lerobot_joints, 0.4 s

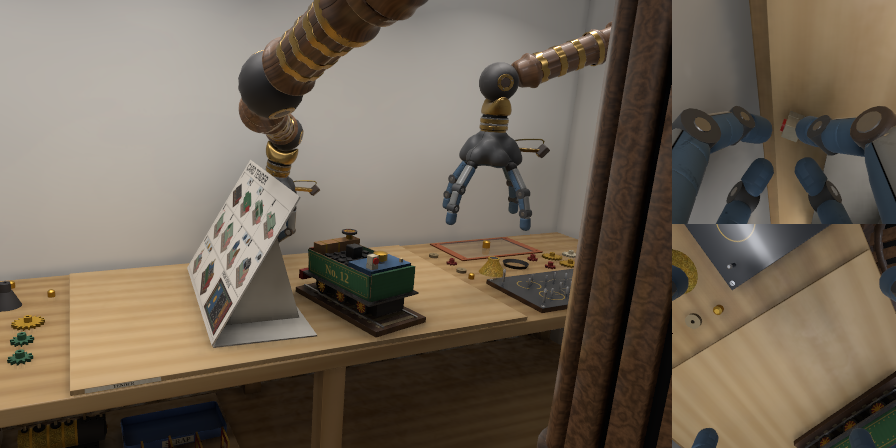R joints 48 91 -114 119 78 -68 -32, 568 -202 198, 0 0 -100, -24 97 0, 195, tips 0 -107 179, 107 0 179, 0 107 179, -107 0 179. L joints 17 64 -83 44 54 -68 77, 915 205 67, 22 12 -97, -68 -70 -24, 35, tips 0 27 179, 27 0 179, 0 -27 179, -27 0 179. Torso joints 494. Base. Camera -449 611 479, 88 -39 -25, -40 -92 5
{"right_j1.pos": 48.4, "right_j2.pos": 91.0, "right_j3.pos": -114.2, "right_j4.pos": 118.7, "right_j5.pos": 78.2, "right_j6.pos": -68.5, "right_j7.pos": -31.6, "right_grip.pos": 100, "right_thumb_x.pos": 0.0, "right_thumb_y.pos": -107.4, "right_thumb_z.pos": 178.8, "right_index_x.pos": 107.1, "right_index_y.pos": 0.2, "right_index_z.pos": 179.0, "right_middle_x.pos": -0.2, "right_middle_y.pos": 107.1, "right_middle_z.pos": 179.0, "right_ring_x.pos": -107.3, "right_ring_y.pos": -0.1, "right_ring_z.pos": 179.1, "left_j1.pos": 17.5, "left_j2.pos": 64.1, "left_j3.pos": -83.3, "left_j4.pos": 43.9, "left_j5.pos": 54.1, "left_j6.pos": -68.1, "left_j7.pos": 77.1, "left_grip.pos": 18, "left_thumb_x.pos": 0.0, "left_thumb_y.pos": 27.1, "left_thumb_z.pos": 178.8, "left_index_x.pos": 27.2, "left_index_y.pos": 0.0, "left_index_z.pos": 179.0, "left_middle_x.pos": -0.4, "left_middle_y.pos": -27.3, "left_middle_z.pos": 178.7, "left_ring_x.pos": -26.9, "left_ring_y.pos": 0.4, "left_ring_z.pos": 178.7, "t1.pos": 494.2, "forward.pos": 0.0, "left.pos": 0.0, "turn_left.pos": 0.0}

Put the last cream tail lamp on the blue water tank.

{"right_j1.pos": 48.4, "right_j2.pos": 91.0, "right_j3.pos": -114.2, "right_j4.pos": 118.7, "right_j5.pos": 78.2, "right_j6.pos": -68.5, "right_j7.pos": -31.6, "right_grip.pos": 100, "right_thumb_x.pos": 0.0, "right_thumb_y.pos": -107.8, "right_thumb_z.pos": 178.5, "right_index_x.pos": 106.6, "right_index_y.pos": 0.1, "right_index_z.pos": 179.0, "right_middle_x.pos": -0.2, "right_middle_y.pos": 107.2, "right_middle_z.pos": 178.9, "right_ring_x.pos": -107.0, "right_ring_y.pos": -0.1, "right_ring_z.pos": 178.8, "left_j1.pos": 15.0, "left_j2.pos": 62.8, "left_j3.pos": -82.1, "left_j4.pos": 38.3, "left_j5.pos": 54.5, "left_j6.pos": -65.2, "left_j7.pos": 74.5, "left_grip.pos": 18, "left_thumb_x.pos": 0.0, "left_thumb_y.pos": 27.2, "left_thumb_z.pos": 179.0, "left_index_x.pos": 27.6, "left_index_y.pos": 0.0, "left_index_z.pos": 179.2, "left_middle_x.pos": -0.4, "left_middle_y.pos": -27.6, "left_middle_z.pos": 178.9, "left_ring_x.pos": -27.2, "left_ring_y.pos": 0.4, "left_ring_z.pos": 178.8, "t1.pos": 494.2, "forward.pos": 0.0, "left.pos": 0.1, "turn_left.pos": 0.0}
